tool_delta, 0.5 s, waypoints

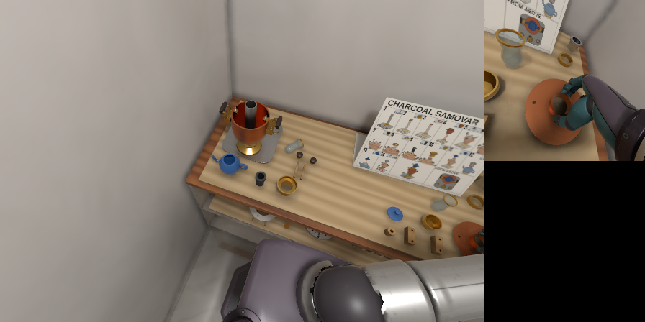R 840 816 157, -10 99 9, 66 0 75, 47, tips 14 16 124, 24 78 125, 6 78 125, -10 40 61, -21 40 55. Base. Camera 858, 0 86 51, 100 0 0

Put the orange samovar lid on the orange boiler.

R501500489500500500486t503529493i498485497m500486496r499502495l499501496 B500500500
